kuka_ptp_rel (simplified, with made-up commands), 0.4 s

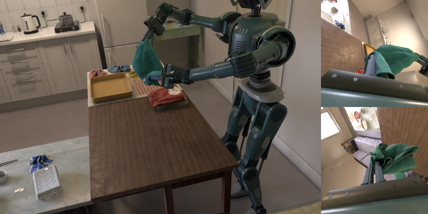R joints 99 56 -75 108 77 -64 -42, 562 -187 1258, 71 34 -62, -66 1 -75, 7. L joints 97 38 -116 105 -37 -17 4, 567 3 1119, 61 -77 -20, -37 -50 78, 3. Torso joints 475. Base. Camera 800 1292 1656, -17 -86 -48, -97 24 -9

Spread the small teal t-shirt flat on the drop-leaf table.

R: PTP_REL {A1 -2.26, A2 1.91, A3 0.21, A4 -0.49, A5 3.30, A6 1.63, A7 -4.16}
R: GRIP(6.3)
L: PTP_REL {A1 5.76, A2 1.40, A3 -1.30, A4 0.30, A5 11.08, A6 7.35, A7 5.95}
L: GRIP(1.8)
